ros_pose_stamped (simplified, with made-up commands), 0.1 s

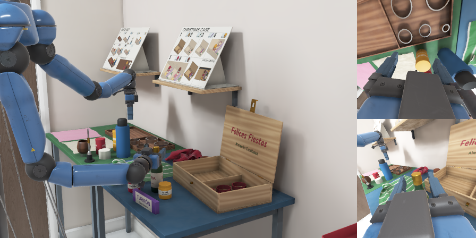R 532 57 174, 36 93 7, 93 -36 0, 60. L 424 729 184, 0 0 -100, 0 -100 0, 94. Base. Camera 472 -1574 662, 9 97 -21, 100 -10 -1
right_pose: {position: {x: 0.5321, y: 0.0570, z: 0.1738}, orientation: {x: -0.562, y: -0.385, z: -0.604, w: 0.414}}
right_gripper: {position: 0.0600}
left_pose: {position: {x: 0.4241, y: 0.7292, z: 0.1839}, orientation: {x: 1.000, y: 0.001, z: -0.001, w: 0.001}}
left_gripper: {position: 0.0940}
base: {forward: 0.0000, left: 0.0000, turn_left: 0.000}

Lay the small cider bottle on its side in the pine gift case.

right_pose: {position: {x: 0.5366, y: 0.0679, z: 0.1747}, orientation: {x: -0.563, y: -0.385, z: -0.604, w: 0.413}}
left_pose: {position: {x: 0.4240, y: 0.7291, z: 0.1842}, orientation: {x: 1.000, y: 0.001, z: -0.001, w: 0.001}}
